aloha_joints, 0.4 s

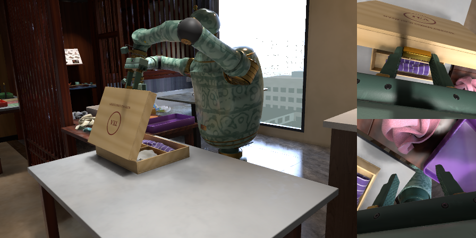R joints 125 72 -114 126 -116 103 -137, 395 -322 178, 0 0 -100, -40 -91 -1, 68. L joints 132 15 -103 94 -112 105 -120, 517 50 318, 32 11 -94, 32 -95 0, 50. Torso joints 284. Base. Camera 806 1316 437, -36 -91 -21, -93 37 -5
[2.306, 0.265, -1.794, 1.633, -1.952, 1.826, -2.087, 0.45, 2.187, 1.263, -1.991, 2.197, -2.024, 1.806, -2.389, 0.62, 0.284, 0.000, 0.000, 0.000]

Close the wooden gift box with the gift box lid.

[2.270, 0.272, -1.752, 1.717, -1.946, 1.843, -2.007, 0.43, 2.185, 1.263, -1.992, 2.196, -2.024, 1.804, -2.389, 0.62, 0.284, 0.000, 0.000, 0.000]
